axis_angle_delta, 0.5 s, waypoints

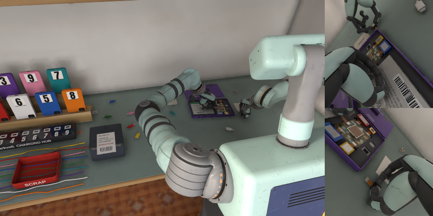R 502 -176 3, 0 0 -100, 99 -13 0, 3, tips 16 29 91, 15 51 92, 5 37 53. L 575 -29 2, 0 -1 -100, 13 99 -1, 0, tips 15 -34 87, 16 -46 87, 5 -37 61. Base. Camera -176 375 683, 75 -18 -63, -23 -97 1

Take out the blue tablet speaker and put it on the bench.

right position: 0.3 0.6 1.9; rotation: 0.02 0.00 1.00 4.8; gripper: 1.9; thumb: -0.2 -1.1 0.0; index: -0.2 1.1 0.0; middle: 0.0 -0.1 0.8
left position: 0.1 0.2 -1.2; rotation: 0.99 0.13 -0.11 0.5; gripper: 0.2; thumb: 0.0 0.5 0.4; index: -0.1 -0.5 0.5; middle: 0.0 0.0 0.0
base: 0.0 0.0 0.0
